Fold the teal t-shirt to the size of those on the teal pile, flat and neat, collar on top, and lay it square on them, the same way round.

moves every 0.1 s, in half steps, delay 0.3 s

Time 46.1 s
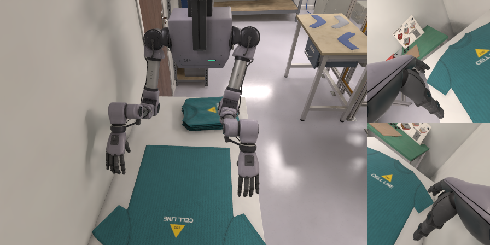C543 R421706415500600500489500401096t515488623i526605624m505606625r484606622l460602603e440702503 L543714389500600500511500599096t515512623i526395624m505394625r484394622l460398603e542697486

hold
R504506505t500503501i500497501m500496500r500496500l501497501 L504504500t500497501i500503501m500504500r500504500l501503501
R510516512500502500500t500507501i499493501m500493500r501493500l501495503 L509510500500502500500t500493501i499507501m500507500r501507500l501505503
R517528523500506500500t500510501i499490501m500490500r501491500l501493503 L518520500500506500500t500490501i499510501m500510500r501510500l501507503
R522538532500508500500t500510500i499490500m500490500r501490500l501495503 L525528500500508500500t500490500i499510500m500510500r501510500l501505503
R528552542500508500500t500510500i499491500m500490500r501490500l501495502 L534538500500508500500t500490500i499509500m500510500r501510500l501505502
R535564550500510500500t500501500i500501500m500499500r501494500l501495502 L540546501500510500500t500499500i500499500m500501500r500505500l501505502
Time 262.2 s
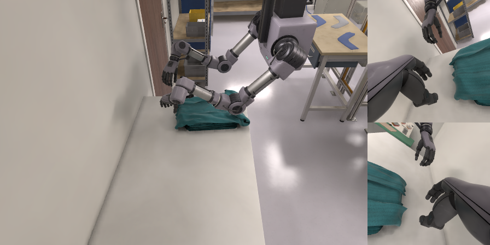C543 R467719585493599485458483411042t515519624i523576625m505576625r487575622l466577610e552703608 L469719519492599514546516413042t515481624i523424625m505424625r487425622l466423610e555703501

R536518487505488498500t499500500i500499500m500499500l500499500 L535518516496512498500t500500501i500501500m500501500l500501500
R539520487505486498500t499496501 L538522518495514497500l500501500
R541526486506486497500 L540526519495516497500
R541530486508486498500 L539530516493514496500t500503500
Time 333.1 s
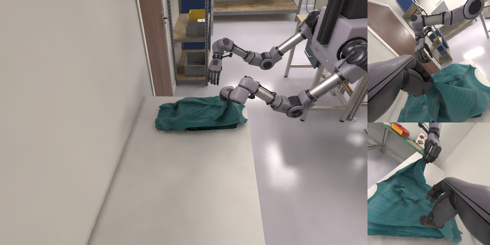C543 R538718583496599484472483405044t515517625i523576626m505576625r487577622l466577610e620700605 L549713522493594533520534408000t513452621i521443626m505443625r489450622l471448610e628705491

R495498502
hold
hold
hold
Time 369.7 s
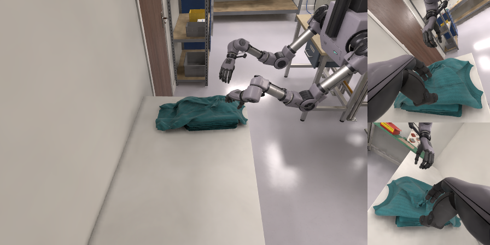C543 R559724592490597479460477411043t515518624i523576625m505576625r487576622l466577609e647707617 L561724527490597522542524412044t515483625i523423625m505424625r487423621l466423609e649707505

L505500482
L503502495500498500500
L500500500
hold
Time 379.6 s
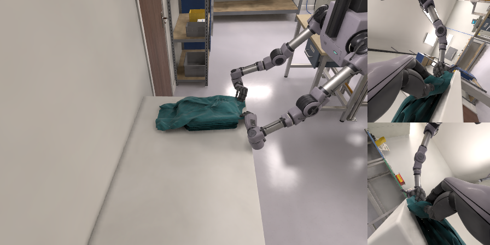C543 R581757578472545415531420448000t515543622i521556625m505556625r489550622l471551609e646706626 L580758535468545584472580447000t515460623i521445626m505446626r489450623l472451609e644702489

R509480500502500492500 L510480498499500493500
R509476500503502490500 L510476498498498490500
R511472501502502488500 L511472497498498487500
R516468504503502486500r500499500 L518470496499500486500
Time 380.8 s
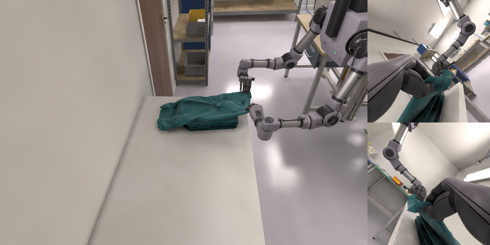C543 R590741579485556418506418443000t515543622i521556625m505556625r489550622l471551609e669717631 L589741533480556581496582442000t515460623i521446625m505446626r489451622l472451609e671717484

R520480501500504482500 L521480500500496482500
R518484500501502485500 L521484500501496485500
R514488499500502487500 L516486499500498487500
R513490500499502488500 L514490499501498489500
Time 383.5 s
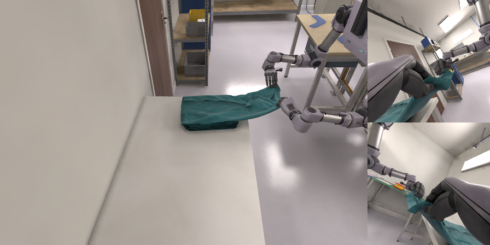C543 R632732579497560420481421441000t514543622i521556625m505556626r489549622l471550609e715719637 L632732533491560579523579443000t514460623i521446625m505446626r489451622l472451609e719719480

hold
hold
hold
R506500501 L506500501
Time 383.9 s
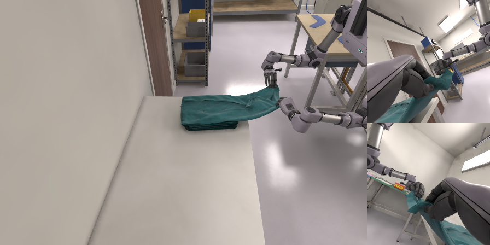C543 R631732579497560420481421441000t514543622i521556625m505556626r489549622l471550609e714719637 L632732532492560580523579443000t514460623i521446625m505446626r489451622l472451609e718719480

R511498501499500497500 L511498501499500497500
R520498501501500494500 L520498501501500494500
R527498501501502494500 L524498501501500494500
R529498502499502493500 L528500503499500493500
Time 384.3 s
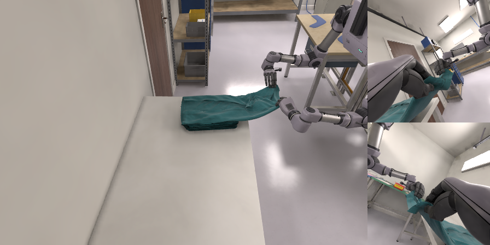C543 R631732579497560420481421441000t514543622i521556625m505556626r489549622l471550609e714719637 L632732533491560580523579443000t514460623i521446625m505446626r489451622l472451609e719719480

R528498503499502493500 L528498503499502493500
R521498502500500496500 L521498502501502494500
R515500501500500496500 L513498500
hold
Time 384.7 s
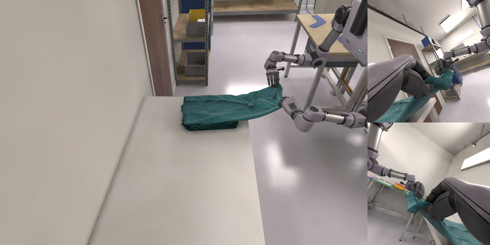C543 R636732579499560420477422441000t514543622i521556625m505556626r489549622l471550609e720720639 L637731533494560579526578443000t514460623i521446625m505446626r489451622l472451609e723719479

hold
hold
L500500500
hold
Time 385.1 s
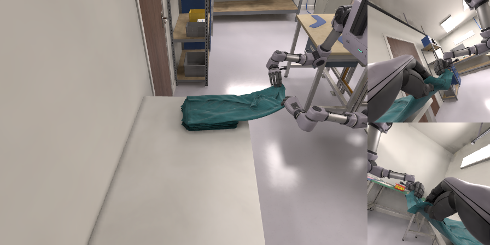C543 R640731580501560420474423442000t514543622i521556625m505556626r489549622l471550609e723719640 L640731533497560580528577443000t514460623i521446625m505446626r489451622l472451609e726720478

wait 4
R497494501500500496500 L496494500499498493500
R491490500501500489500 L491490500499498488500
R485486499501502485500 L487486500499500486500
R482482500500502482500 L485484499499500481500
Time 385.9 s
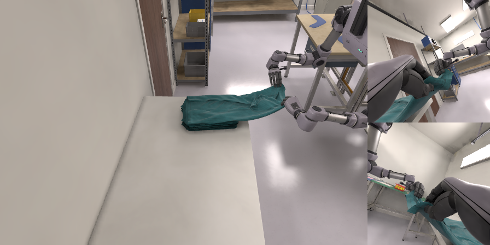C543 R640731580501560420474423442000t514543622i521556625m505556626r489549622l471550609e723719640 L640731533497560580528577443000t514460623i521446625m505446626r489451622l472451609e726720479

R479478500502502479500 L482478500500498475500
R478476499502502474500 L478474499501498473500
R474472498502502470500 L475472500500498470500
R471470498502502467500 L473472499498496470500
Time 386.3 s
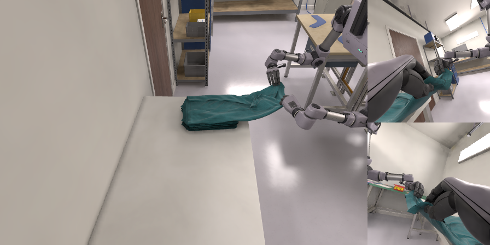C543 R637728580508560421465427441000t514543622i521555625m505556626r489549622l471550609e720719640 L637728533504561579538572443000t514460623i521446625m505446626r489451622l472451609e723719479

R471472498501502469500 L474472498498496470500
R475474500502502471500i498475488 L476474499500498470500
R479478500501500476500r500499499 L480478499500498475500
R482480500502500479500 L484482501500498479500
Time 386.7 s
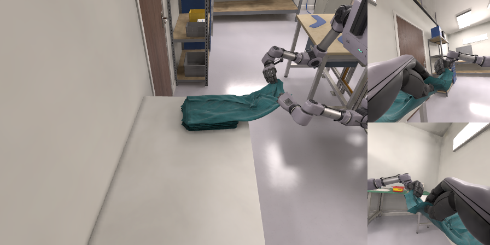C543 R632722580520558421448438441000t514543622i521555625m505556626r489549622l471550609e713719638 L632722533516559579555562443000t514460623i521446625m505446626r489451622l472451609e717719480

R485486499502502483500t508538477 L487486500499500484500
R489490499502502488500m500484492r500499500 L489488499500500487500
hold
R497498501i498475487
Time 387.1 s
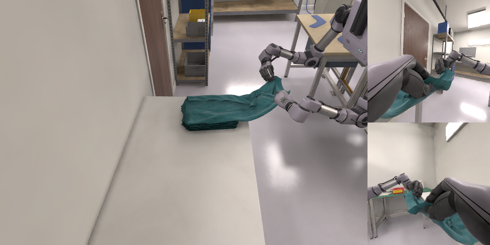C543 R628717580530555422438449440000t513542622i521555625m505556626r489549622l471550609e707718637 L629717533525555580565551444000t513461623i521446625m505446626r489451622l472451609e711718481

hold
hold
hold
hold
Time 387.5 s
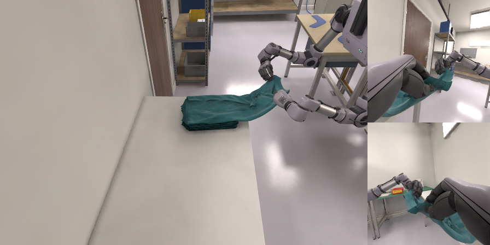C543 R626716580532554422436451441000t513543622i521555626m505557626r489549622l471550609e705717636 L628716533528554580567548444000t513461623i521446625m505446626r489451622l472451609e709717481

B502500500
B508500500
B517500500
B526500500
B535500500
B543500500
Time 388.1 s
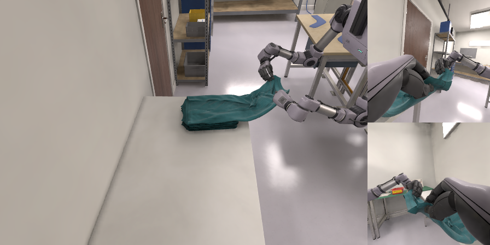C543 R626717580531554422436451441000t513543622i521555626m505557626r489549622l471550609e704717636 L627716533528554580567548444000t513461623i521446625m505446626r489451622l472451609e708717481

B549500499
B554500499
R502500501 B561500499
B566500500
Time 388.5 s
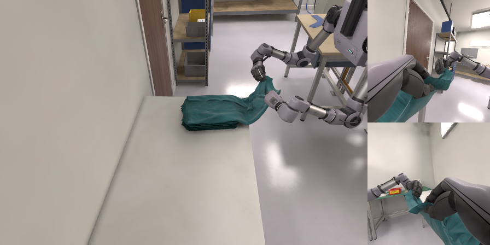C543 R611716579531554422436451441000t513543622i521555626m505557626r489549622l471550609e690717636 L613716533527554580567548444000t513461623i521446625m505446626r489451622l472451609e694717481

B568500500
B570500500
B571500499
B571500499
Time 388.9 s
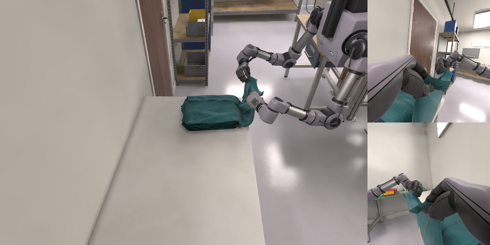C543 R586716579531554422436451441000t513543622i521555626m505557626r489548622l471550609e665717635 L587716532528554580567548444000t513461623i521446625m505446626r489451622l472451609e668717480

B570499499
B568499500
B562500500
B559500500
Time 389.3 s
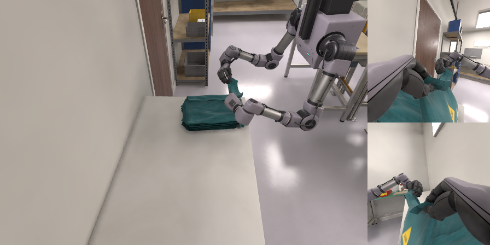C543 R556716578531554422436451441000t513543622i521555626m505557626r489548622l471550609e635717634 L557716531528554580567548444000t513461623i521446625m505446626r489451622l472451609e638717479

B553500500
B546500500
B538500499
L504502500 B531500499
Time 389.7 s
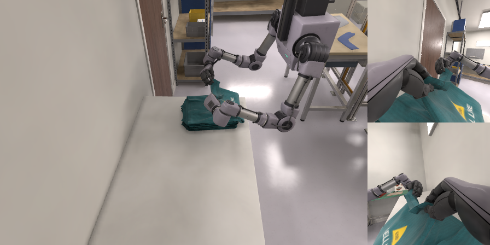C543 R528716578531554422436451441000t513543622i521555626m505557626r489548622l471550609e607717634 L529716531528554579567548444000t513461623i521446625m505446626r489451622l472451609e610717479

B522500500
B514500500
hold
hold
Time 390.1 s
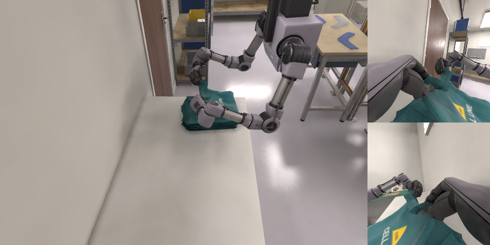C543 R511716577531554422436451441000t513543622i521555626m505557626r489548622l471550609e590717633 L511716531528554579567548444000t513461623i521446625m505446626r489451622l472451609e593717479

B500500500
hold
hold
hold
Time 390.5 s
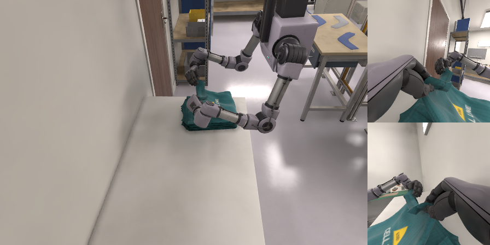C543 R507716577531554422436451441000t513543622i521555626m505557626r489548622l471550609e586717633 L508716531528554579567548444000t513461623i521446625m505446626r489451622l472451609e589717479

hold
hold
hold
R494504499500500496500 L494504499500500496500
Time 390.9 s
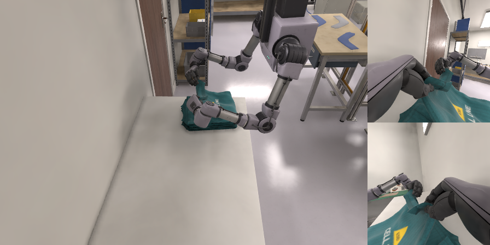C543 R507716577531554422436451441000t513543622i521555626m505557626r489548622l471550609e586717633 L508716531528554579567548444000t513461623i521446625m505446626r489451622l472451609e589717479

R489510499501500494500 L489510499499500493500
R485514499500498491500 L485514499498500490500
R483514498502498488500 L483516498499500488500
R480518496503498486500 L481518497499500486500
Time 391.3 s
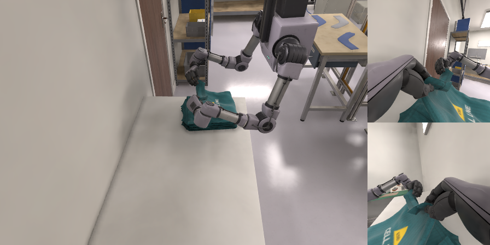C543 R507717577532554422435452441000t513543622i521555626m505557626r489548622l471550609e586717633 L508717531529553579568547444000t513461623i521446625m505446626r489451622l472451609e589717479

R480522496502500483500 L480522496499502486500
R477526497503500481500 L477526497498502483500
R477530497504498480500 L476530499497500480500
R477532497504498480500 L479532498498500478500
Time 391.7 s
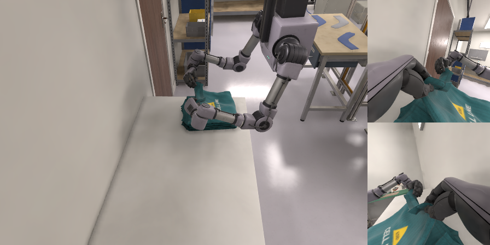C543 R503720577537551423432458440000t513543622i521555626m505557626r489548622l471550609e581716630 L504720530533551579571541443000t513461623i521446625m505446626r489451622l472451609e585716481

R479534498505498478500 L480534496496500478500
R480532499505498478500 L481532497496502478500
R482532500504500480500 L483532498495502479500
R485530499505500482500 L485530499497500480500
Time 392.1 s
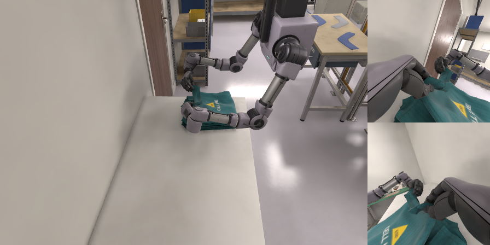C543 R499726576545547424427471438000t513543622i521555626m505557626r489548622l471550609e574715626 L500726530541547578576530442000t513461623i521446625m505446626r489451622l472451609e578714483

R488528498505498482500 L488528498496500482500
R492524498504498484500 L492524498496502486500
R491520500504500488500 L494518499497502489500
R495516502505500491500 L496516500498500490500
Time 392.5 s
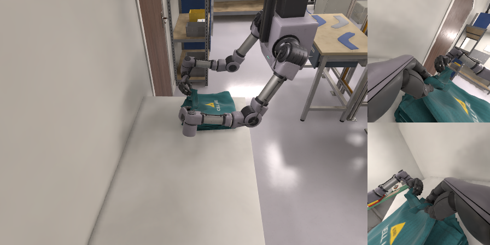C543 R495733576553541426424484437000t513543622i521555625m505557626r489548622l471550609e568712624 L497733529549541577579516441000t512461623i521447625m505446626r489451622l472451609e571712485

R497512501504500493500 L496514498498500492500
R498508499
R498504499501500498500
hold
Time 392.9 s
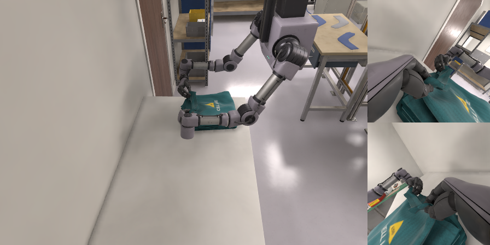C543 R494737576557537427423493436000t513543622i521555625m505557626r489548622l471550609e564709622 L495737529553537576580507440000t512461623i521447625m505446626r489451622l472451609e568710486

hold
hold
hold
R500500500501502494500 L500500500498498495500
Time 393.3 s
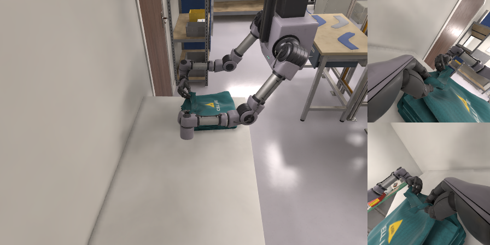C543 R494738576558537428423495436000t513543622i521555625m505557626r489548622l471550609e563709622 L495738529554537575580505440000t512461623i521447625m505446626r489451622l472451609e567709487

R500500500503504490500 L498500499497496489500
R500500500504506488500 L498500499499494486500
R500500500503508486500 L498500499497492485500
R499500502504508484500 L498500499495492484500
R499498502507508483500 L498500499496492482500
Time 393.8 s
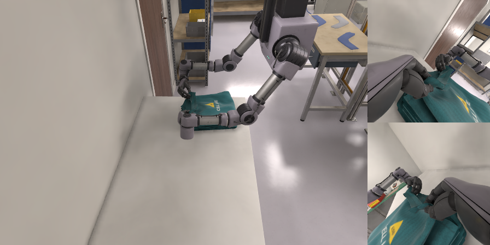C543 R494738576559535427422499437000t513543622i521555625m505557626r489548622l471550609e563709622 L495738529554536576581502441000t512461623i521447625m505446626r489451622l472451609e567709487

R497498501506510480500 L497500501496490482500
R498500499507510479500 L498498499495490479500
R499500502508510477500 L500498500494490477500
R497498501507512474500 L498500499495488475500
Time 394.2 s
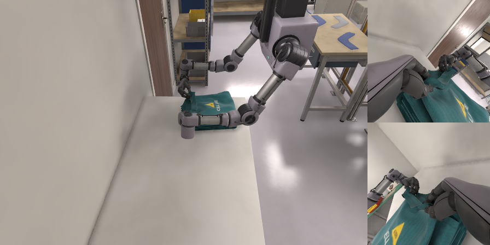C543 R494738576558531425419510442000t512543622i521554625m505557627r489548622l471550609e565710622 L495738529554531578584490446000t512461623i521447625m505446626r489451622l472451609e568710487

R499500502507514474500 L498500499493486474500
R500500500507514474500 L499500497493486474500
R499498502510512473500 L498498499493488474500
R497498501510512473500 L498498499494488472500
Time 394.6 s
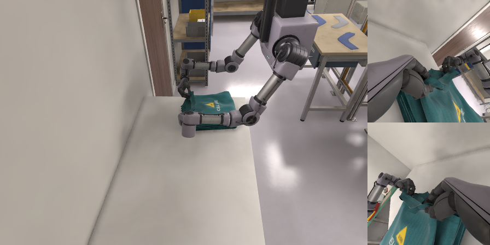C543 R493737576557525421418527449000t512543622i521554625m505557627r489548622l471550609e567711621 L494738529552525582585474454000t511461623i521447625m505445626r489451622l472451609e570711487

R497498501507514474500 L498498499493488474500
R500500500507514474500 L500500500493488474500
R500500500508512477500 L500500500494488477500
R497498501507510479500 L498498499494490477500
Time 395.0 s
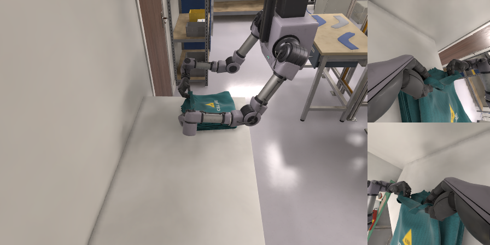C543 R492737576553519417421545460000t512543622i521554625m505557627r489548622l471550609e568712620 L493737528548519585582455464000t511461623i521447625m505445626r489451622l472451609e572712488

R499498502506508480500 L498498499495490479500
R499498502505508482500 L498498499496492482500
R500500500505508482500 L500500500497492485500
R500500500506508485500r500499500 L500500500497492485500
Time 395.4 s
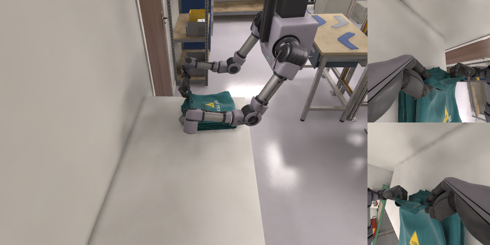C543 R492737576548515413427561470000t511543622i521554625m505557627r489548622l471550609e570713620 L493737528544514589574439473000t510460623i521448625m505445626r489451622l472451609e573713489

R500498500504506488500 L500500500496494486500
R500500500504504488500 L500498500497496489500
R500500500502502492500 L498498499499498493500
hold
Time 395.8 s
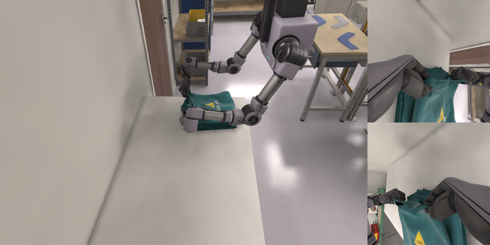C543 R492736576544512411434571477000t511543622i521554625m505558627r489549622l471550609e570713619 L493737528540512591568429480000t510460623i521448625m505445626r489451622l472451609e573713490

hold
hold
L500500500
hold
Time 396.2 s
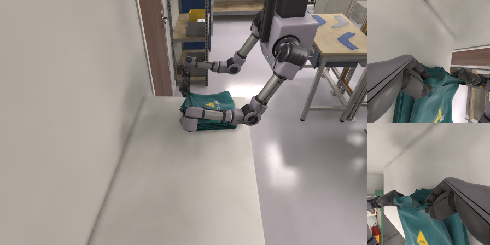C543 R492736576543511410437575479000t511543622i521554625m505558627r489548622l471550609e570713618 L493736528538511592564425482000t510460623i521448625m505445626r489451622l472451609e573713490

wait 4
Rt510537478i498477488 L500500500498498499500t511460477i498523488
Rt508526487i499485493m500489494r500504500l499504501 Lt509470486i499515493m500509495r500497500l499495501
Rt505503498i500501498m500501497r499511500l498509501 L500500500500500500500t506494497i500498499m500497498r499492500l497488501
R497500501t504486502i501512500m500509498r499514500l497516500 Lt505511501i501486500m500489499r498480501l496482500
Rt504482502i501513500m500510499r499515500l497513500 Lt505515501i501485500m500489499r499484500l497487499
R497502501t502482502i501512501l499506499 L498502499t502516502i501487501m500491500
